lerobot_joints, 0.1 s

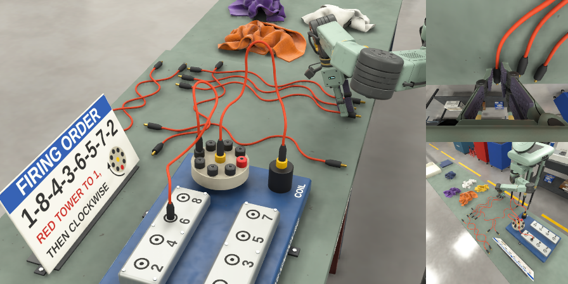R joints -77 105 87 139 59 89 -64, 454 26 30, -34 -2 -94, 7 -100 0, 15. Torso joints 620. Base. Camera 175 1500 911, 35 -75 -57, -90 -43 0
{"j1.pos": -76.8, "j2.pos": 105.4, "j3.pos": 87.1, "j4.pos": 139.4, "j5.pos": 59.5, "j6.pos": 88.8, "j7.pos": -64.1, "grip.pos": 13, "t1.pos": 619.5, "forward.pos": 0.0, "left.pos": 0.0, "turn_left.pos": 0.0}

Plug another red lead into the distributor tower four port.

{"j1.pos": -78.2, "j2.pos": 107.6, "j3.pos": 81.3, "j4.pos": 138.1, "j5.pos": 54.0, "j6.pos": 91.7, "j7.pos": -63.2, "grip.pos": 0, "t1.pos": 619.6, "forward.pos": 0.1, "left.pos": 0.0, "turn_left.pos": 0.0}
